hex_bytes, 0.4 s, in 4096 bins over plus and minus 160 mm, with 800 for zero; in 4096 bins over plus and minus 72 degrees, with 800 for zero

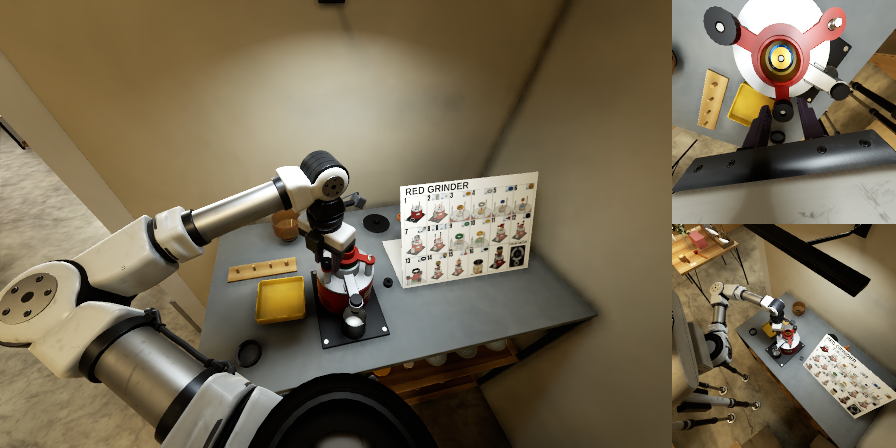R -19 432 329, 0 100 -1, 80 -1 -60, 37. Base. Head 4 44. Camera 629, 0 69 72, 100 0 0

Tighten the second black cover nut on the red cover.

8008018008088013D7A9C800800800800800
